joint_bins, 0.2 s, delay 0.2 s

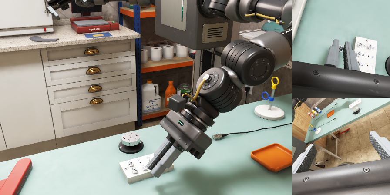R joints 86 35 -62 88 -62 44 -96, 539 -67 1109, -23 90 -37, 93 9 -37, 110. L joints 113 91 -129 99 -30 -8 -86, 514 627 857, 70 0 -72, 1 -100 0, 12. Torso joints 653. Camera 712 1038 1224, -36 -84 -41, -91 40 -1

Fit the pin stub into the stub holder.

128 128 128 128 128 128 128 255 124 129 133 157 121 104 147 0 128
